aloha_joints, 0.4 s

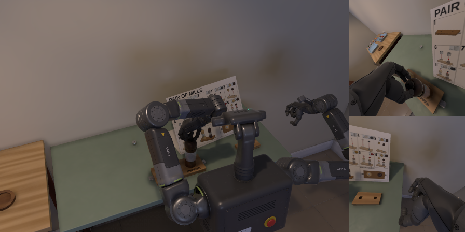R joints 146 110 -105 116 -89 81 -146, 370 -471 175, 12 38 -92, 95 -30 0, 29, tips 16 17 107, 16 77 107, 6 43 74, -10 40 66, -21 40 59. L joints 139 5 -108 99 109 -104 146, 419 27 195, 0 0 -100, -45 -89 0, 28, tips 15 -25 124, 24 -69 125, 6 -69 126, -10 -40 66, -22 -38 59. Torso joints 200. Base. Camera -531 452 1164, 73 -27 -63, -36 -93 -2
[2.428, 0.082, -1.888, 1.735, 1.909, -1.813, 2.540, 0.30, 0.015, -0.025, 0.124, 0.024, -0.069, 0.125, 0.006, -0.069, 0.126, -0.010, -0.040, 0.066, -0.022, -0.038, 0.059, 2.547, 1.913, -1.838, 2.016, -1.559, 1.420, -2.554, 0.30, 0.016, 0.017, 0.107, 0.016, 0.077, 0.107, 0.006, 0.043, 0.074, -0.010, 0.040, 0.066, -0.021, 0.040, 0.059, 0.200, 0.000, 0.000, 0.000]

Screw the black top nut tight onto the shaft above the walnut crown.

[2.445, 0.084, -1.896, 1.747, 1.905, -1.791, 2.511, 0.15, 0.015, -0.030, 0.124, 0.024, -0.061, 0.125, 0.006, -0.059, 0.126, -0.010, -0.040, 0.066, -0.021, -0.038, 0.059, 2.549, 1.911, -1.834, 2.016, -1.557, 1.424, -2.553, 0.30, 0.016, 0.016, 0.107, 0.016, 0.077, 0.107, 0.006, 0.043, 0.073, -0.010, 0.040, 0.066, -0.021, 0.040, 0.059, 0.199, 0.000, 0.000, 0.000]
